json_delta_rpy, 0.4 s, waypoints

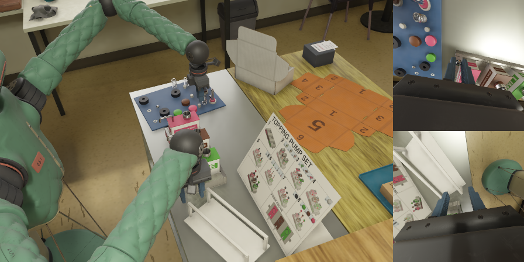R 639 -281 201, 0 0 -100, -99 -17 0, 46. L 750 241 159, 0 0 -100, 17 -98 0, 14. Camera 597 -959 1082, 8 73 -68, 99 -16 -6

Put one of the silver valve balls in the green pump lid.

{"right": {"position": {"x": 0.0, "y": -1.0, "z": -0.2}}, "left": {"position": {"x": -15.2, "y": -150.4, "z": 26.6}, "rotation": {"roll": -0.1, "pitch": 0.1, "yaw": 0.0}, "grip": 0.11}}
